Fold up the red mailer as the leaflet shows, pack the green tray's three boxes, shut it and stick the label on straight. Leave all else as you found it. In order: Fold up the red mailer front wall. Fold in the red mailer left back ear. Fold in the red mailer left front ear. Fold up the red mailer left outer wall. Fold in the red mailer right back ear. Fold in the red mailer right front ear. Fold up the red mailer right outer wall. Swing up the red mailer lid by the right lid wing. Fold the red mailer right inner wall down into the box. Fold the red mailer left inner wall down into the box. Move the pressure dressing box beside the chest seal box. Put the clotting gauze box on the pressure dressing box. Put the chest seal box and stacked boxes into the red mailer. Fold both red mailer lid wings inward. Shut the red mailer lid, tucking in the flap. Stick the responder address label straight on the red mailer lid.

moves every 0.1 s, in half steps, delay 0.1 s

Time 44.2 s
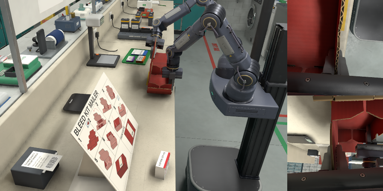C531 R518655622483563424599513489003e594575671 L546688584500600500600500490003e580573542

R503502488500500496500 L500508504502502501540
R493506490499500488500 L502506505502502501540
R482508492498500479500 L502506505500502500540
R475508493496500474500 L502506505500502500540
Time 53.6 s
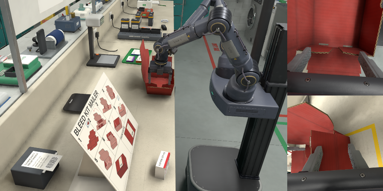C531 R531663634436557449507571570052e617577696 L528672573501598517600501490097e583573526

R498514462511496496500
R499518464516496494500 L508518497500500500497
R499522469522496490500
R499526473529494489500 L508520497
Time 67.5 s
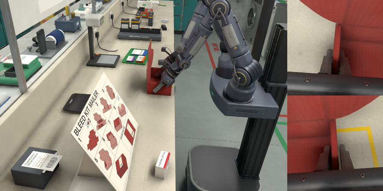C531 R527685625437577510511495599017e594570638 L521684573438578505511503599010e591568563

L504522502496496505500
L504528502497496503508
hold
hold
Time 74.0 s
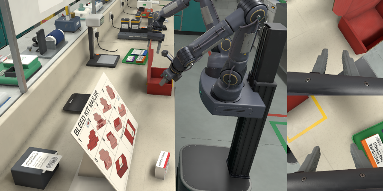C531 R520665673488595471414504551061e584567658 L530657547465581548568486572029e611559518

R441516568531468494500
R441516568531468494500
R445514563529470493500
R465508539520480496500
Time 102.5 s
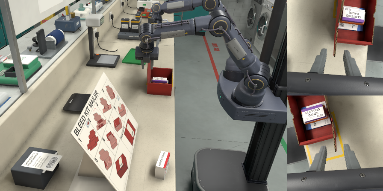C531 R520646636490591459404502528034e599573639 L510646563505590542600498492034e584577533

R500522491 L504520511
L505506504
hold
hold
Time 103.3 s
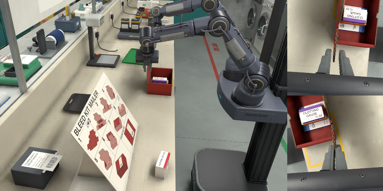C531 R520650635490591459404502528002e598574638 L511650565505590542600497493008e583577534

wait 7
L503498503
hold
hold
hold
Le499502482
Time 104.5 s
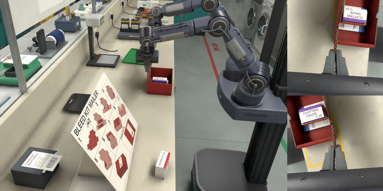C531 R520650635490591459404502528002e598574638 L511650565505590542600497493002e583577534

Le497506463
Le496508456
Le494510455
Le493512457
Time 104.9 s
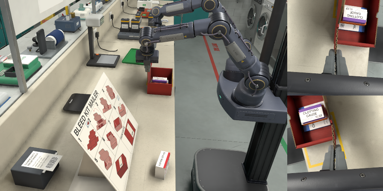C531 R520650635490591459404502528002e598574638 L511650565505591542600497493002e583578528

Le492514459
Le492518459
Le491520461
Le491522461
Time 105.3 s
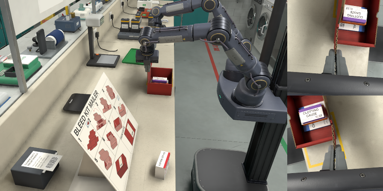C531 R520650635490591459404502528002e598574638 L511650565505591542600497493002e581581519

Le490524463
Le490526463
Le488530464
Le488532464
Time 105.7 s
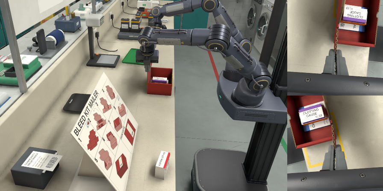C531 R520650635490591460404502528002e598574638 L511649565505591541600497493002e579586511

Le487534466
L503500503502500501500e486538467
Le485540469
Le486542474
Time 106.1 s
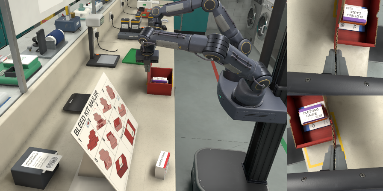C531 R520650635490591459404502528002e598574638 L511649565505591541600498493002e577593504

Le485546476
Le484548477
R507500499500516500500e512488488 L509500504503484499500e500524471
R515500496500534500500 L518500504500462500500e524490467
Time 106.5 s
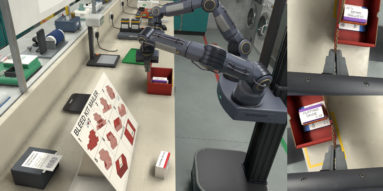C531 R520650635490591460404502529002e598574638 L511649565504591541600498494002e574603499

R521498492499546502500 L524500504502450501500
R519498491499548502500 L524500506500448500500
R518500489500550500500 L522500510500446500500
R518500489499550502500e542476464 L521500512499446502500
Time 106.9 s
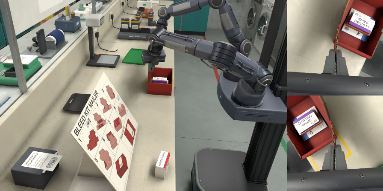C531 R523650633477591466419501559002e606568633 L515649565488591540595499530002e581597493

R517500486499550502500 L521500512499446502500
R516500485499550502500 L522500514499446502500
R514500484499550502500 L519500515499446502500
R514500484498548504500 L519500517501448503500
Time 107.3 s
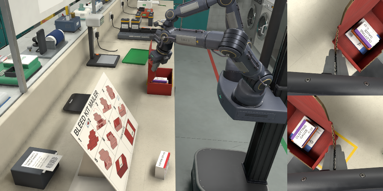C531 R526650630465591477446500584002e614564626 L519649568472591532576501565002e590586494

R512500483500550504500 L518500519501446503500e521460536
R510502483498548504500 L515502520501446503500
R508502482498548505500e524512423 L513502519503446503500
R508502482498548505500 L512502521503448503500
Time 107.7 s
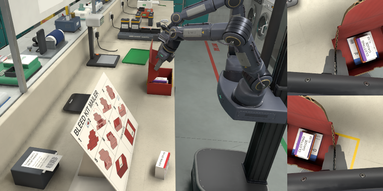C531 R528650626456590492480499598002e621563614 L522650571459589519544501590002e595577502

R506502481498550505500 L511502520503448503500
R503502484498548505500 L510502522505448504500
R508506486498534514500 L512506517505462513500
R518512495499514526500 L519512506505484524500
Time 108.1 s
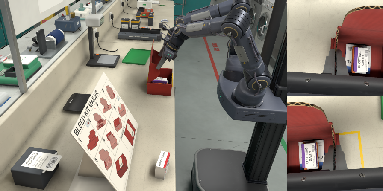C531 R529651622452587507515500599002e625569596 L524650575451587503507500600002e595572512

R525516498501502531500 L524516500504496530500
R524518500503500532500 L524518500504500530500
R522520499503500532500 L522520499503500532500e508494506
R523524502503500532500 L522520501503500532500
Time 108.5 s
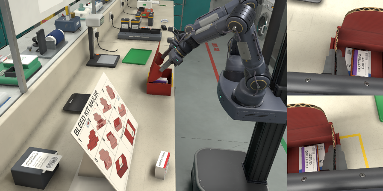C531 R534654621433574510517502598002e633566598 L529654574432574504504499600002e600568515

R523524504502502529500 L517520501504500530500
R520524505502500529500 L515522500504500530500
R514524502504500530500 L514524498505498533500
R513526501502500529500 L513524499505498533500e435540521
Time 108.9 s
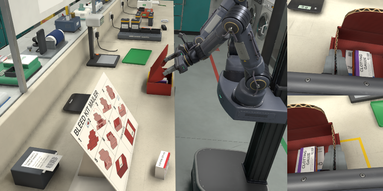C531 R538659621417555512517503599002e628559621 L533659574417556506505497600002e597569518

R511526500501500531500 L511524500505498533500
R511526500501500531500 L509524500505500533500
R506520501501500522500 L506518501503500523500
R504510502
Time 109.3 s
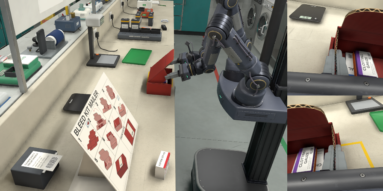C531 R541664621407534513516505599002e614566615 L536664574407535508506495600002e583579524

R501502503
L501498503
R501500503500500500524
hold
hold
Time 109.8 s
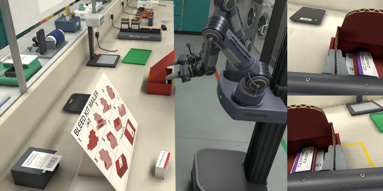C531 R541664621406533513516505599002e611569613 L536664574406533507506495600002e580582526

hold
hold
hold
hold
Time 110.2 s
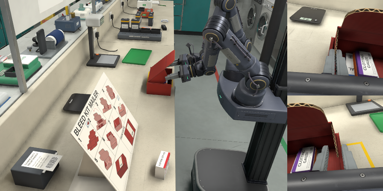C531 R541664621406533513516505599026e611569613 L536664574406533507506495600002e580582525

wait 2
R519486502504496495500
R541466506509488489500
R544452515519474478500e610436587
R526446525531464466500e636440616
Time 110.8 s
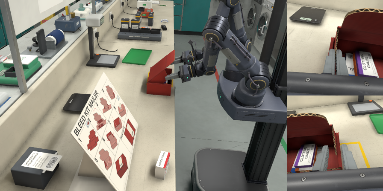C531 R546660622408537509509499600026e617564617 L536664574406533507506495600002e580582525

R513450530532462464500e630460616
R507460527527466468500
R507468523524470471500
R503464517525468469500
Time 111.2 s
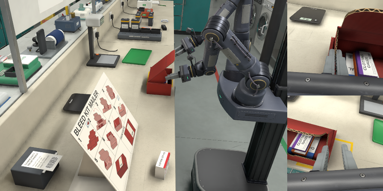C531 R549650627419558497480478596026e643555639 L536664574406533507506495600002e580582525

R497458512531460466500
R489456500538452464538
R477462483540450465500
R465472466539448467500
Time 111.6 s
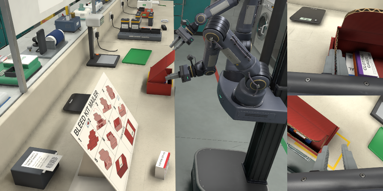C531 R547641628437577490446466577026e651555634 L536664574406533507506495600002e580582525

R460476458538446469500
R461476456536446468500e425516442
R461476454536448468500 L501500503501500503500
R470484454535454472500
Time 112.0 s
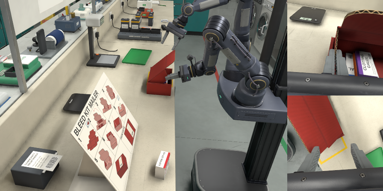C531 R539635619461592495414466538064e638557623 L536664574406533507506495600002e580581525

R490504454525464478500
R512518459515478487500
R521524479506490496500
R526524492
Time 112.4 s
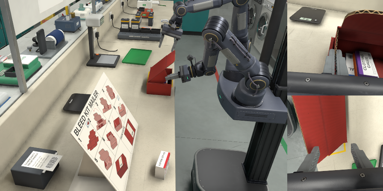C531 R537636609475597504404475511064e628561613 L536664574406533507506495600002e580582526

R524526500
R520528500
R517530501
R513534501 L499498502
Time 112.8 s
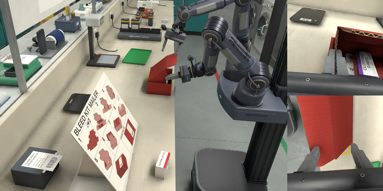C531 R542642608474596503404474511063e631560613 L536664574405532507506495600002e579582526

R508536501
R503536503
R498536504e484508486
R497532503e484508486
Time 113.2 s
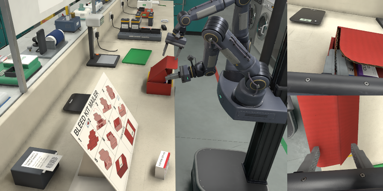C531 R543649608474597503404474511064e630561613 L536664574405532507506495600002e579582526

R498518504e492506494
Re496502498
R500504504500500500500
hold
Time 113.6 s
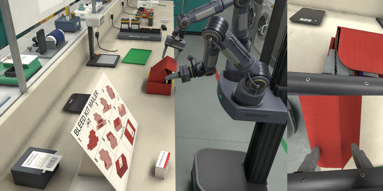C531 R542651608474597503404474511064e628562611 L536664574406532507506495600002e579582526

hold
hold
R504488502
R504472500 L502500501501500498524
R503464499
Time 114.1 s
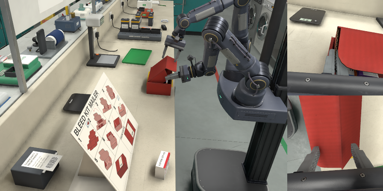C531 R543650608475597503404474511064e629561611 L536664574406532507506495600002e579582526

R498464499 L501498503
R494464499
R492468499 L504498500
R496480500 L521488479
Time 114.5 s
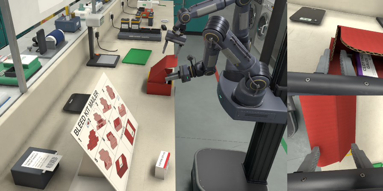C531 R542643607474597503404474511064e631560613 L536664574406533508506495600026e580582525

L530476454498500499500
L509476441495508496500
L480482438492518490500
L467488448485530480500e614454407
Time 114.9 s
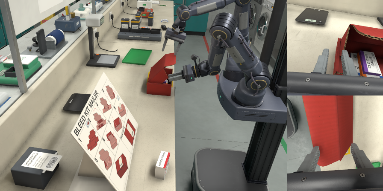C531 R542640607474597503404474511064e631560613 L539660566406534509508496600026e588576517

L469490462478540470500e619462420
L471490472475546467500e603472446
L472492474475548467500e574478476
L472494479477548468474e541480512
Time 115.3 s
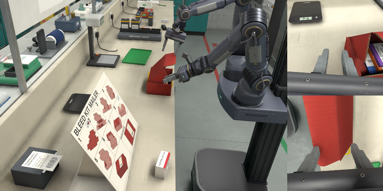C531 R542640607474597503404474511064e631560613 L532658556419553526534506594026e611568501

L471492491481544474500
L469492501483544479500
L466500507485544480500
L452508520482554481500e426518537
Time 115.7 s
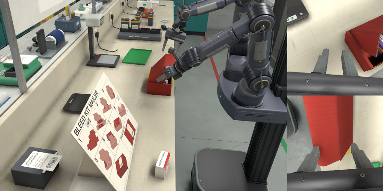C531 R542640607474597503404474511064e631560613 L525656553442571540564509576024e614564507

L440512535484562482500e403532550
L435512543483568484500e389546566
L436512546485566484500e390558578
L444512551484562486500e396566589
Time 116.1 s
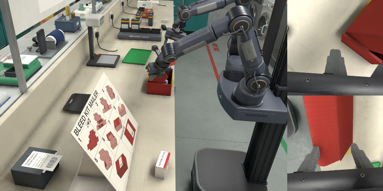C531 R542640607474597503404474511064e631560613 L513658558473583549591506540000e595570517

L458516564485554489500e415568596
L477522580487536494500e448550600
L494528592489520500500e474534600
L502528597491514500500e490530601
